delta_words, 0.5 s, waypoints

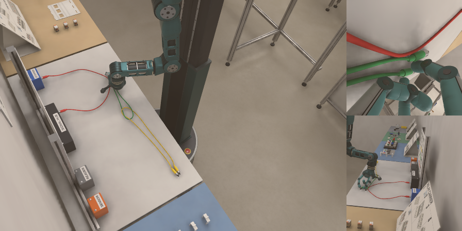R -185 1388 1132, -17 65 74, -15 -76 63, 31, tips 0 30 107, 18 11 152, -18 10 153. Base. Camera 2256, 8 84 54, 100 -10 0

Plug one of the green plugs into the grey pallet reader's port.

R left 3 near 1 cw 1 open 1t500500499i500500500m500500500 B500500500
